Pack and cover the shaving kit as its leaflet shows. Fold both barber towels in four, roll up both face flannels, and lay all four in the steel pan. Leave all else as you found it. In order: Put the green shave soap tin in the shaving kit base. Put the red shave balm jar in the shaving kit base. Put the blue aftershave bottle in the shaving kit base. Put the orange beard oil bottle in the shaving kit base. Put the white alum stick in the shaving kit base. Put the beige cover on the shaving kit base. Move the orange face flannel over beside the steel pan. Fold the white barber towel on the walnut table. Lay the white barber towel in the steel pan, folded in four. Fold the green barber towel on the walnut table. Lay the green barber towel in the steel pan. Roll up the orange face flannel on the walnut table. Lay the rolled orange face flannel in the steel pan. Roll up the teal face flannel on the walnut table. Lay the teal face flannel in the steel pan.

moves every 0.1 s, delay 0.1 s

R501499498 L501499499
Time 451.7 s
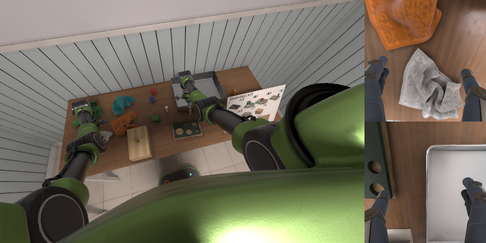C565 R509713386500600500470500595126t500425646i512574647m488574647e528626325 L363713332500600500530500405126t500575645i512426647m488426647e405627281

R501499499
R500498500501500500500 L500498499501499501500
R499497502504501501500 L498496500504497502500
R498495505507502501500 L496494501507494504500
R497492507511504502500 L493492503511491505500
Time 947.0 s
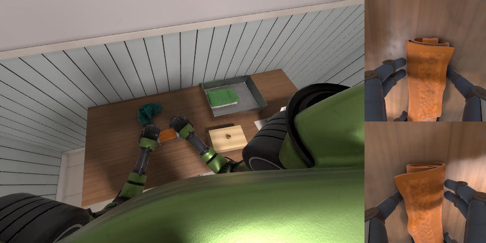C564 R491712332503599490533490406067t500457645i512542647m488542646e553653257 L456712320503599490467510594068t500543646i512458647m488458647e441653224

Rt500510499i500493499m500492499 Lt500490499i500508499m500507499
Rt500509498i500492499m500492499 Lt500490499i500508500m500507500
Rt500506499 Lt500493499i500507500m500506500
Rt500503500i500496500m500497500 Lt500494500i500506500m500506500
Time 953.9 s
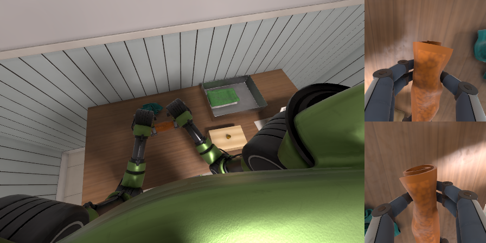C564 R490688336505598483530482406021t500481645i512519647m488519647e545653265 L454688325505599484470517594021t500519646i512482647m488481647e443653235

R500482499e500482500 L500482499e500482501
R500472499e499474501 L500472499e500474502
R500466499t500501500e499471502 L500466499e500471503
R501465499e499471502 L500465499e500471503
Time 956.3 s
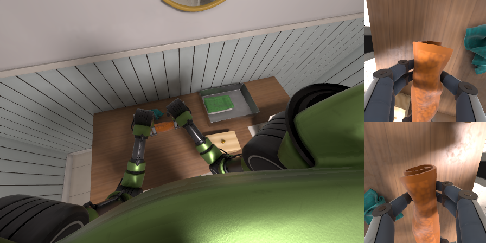C564 R490688336505598483530482406021t500480646i512519647m488519647e545653265 L454688325505598484470517594021t500519646i512482647m488481647e443653235

B500490500
B500490500
B500490500
B500490499
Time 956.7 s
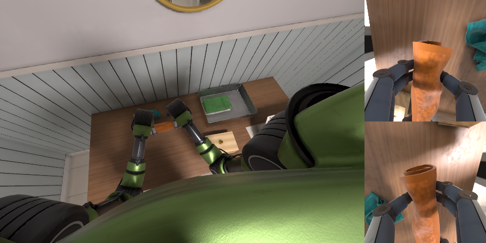C564 R489688336505598483530482406021t500480646i512519647m488519647e545653265 L454688325505598484470517594021t500519646i512482647m488481647e443653235

B500490499
B500490500
B500491500
B500493500
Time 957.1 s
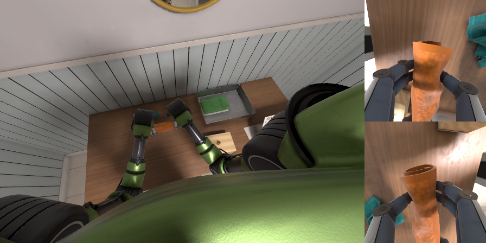C564 R489688336505598483530482406021t500480646i512519647m488519647e545653265 L454688325505598484470517594021t500519646i512482647m488481647e443653235

B500494500
B500495500
B500497500
hold
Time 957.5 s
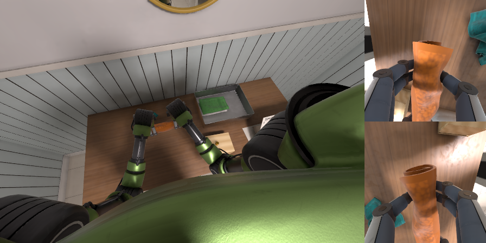C564 R489688336505598483530482406021t500480646i512519647m488519647e545653265 L454688325505598484470517594021t500519646i512482647m488481647e443653235

B500499500
B500498500
B500497500
B500495500
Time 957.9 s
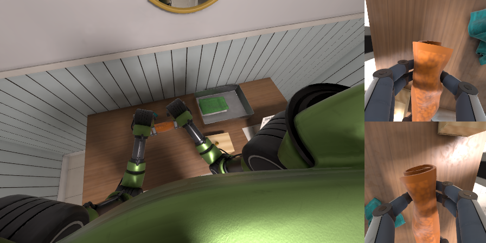C564 R490688336505598483530482406021t500480646i512519647m488519647e546653265 L454688325506598484470517594021t500519646i512482647m488481647e443653235

B500494500
B500493500
B500492500
B500490500
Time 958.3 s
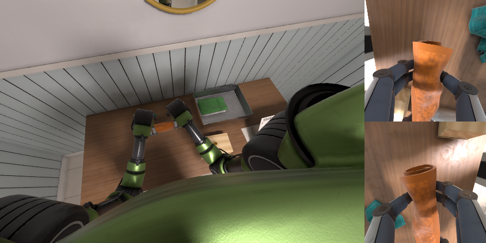C564 R490688336505598483530482406021t500480646i512519647m488519647e545653265 L454688325505598484470517594021t500519646i512482647m488481647e443653235

B500490500
B500490500
B500490499
B500490499
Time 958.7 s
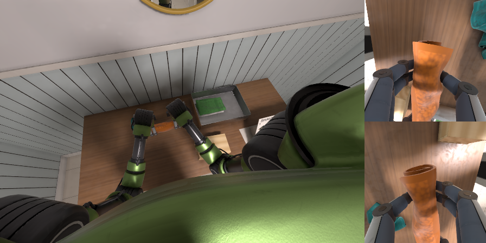C564 R489688336505598483530482406021t500480646i512519647m488519647e545653265 L454688325505598484470517594021t500519646i512482647m488481647e442653235

B500490500
B500490500
B500491500
B500493500
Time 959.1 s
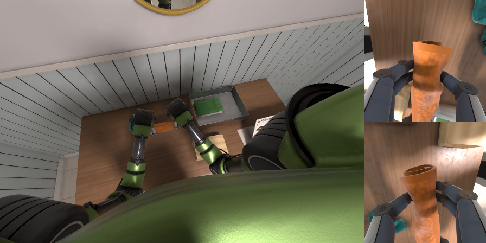C564 R489688336505598483530482406021t500480646i512519647m488519647e545653265 L454688325505598484470517594021t500519646i512482647m488481647e443653235

B500494500
B500495500
B500497500
hold
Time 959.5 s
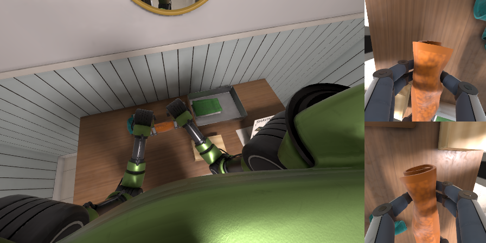C564 R489688336505598483530482406021t500480646i512519647m488519647e545653265 L454688325505598484470517594021t500519646i512482647m488481647e443653235

B500499500
B500498500
B500497500
B500496500
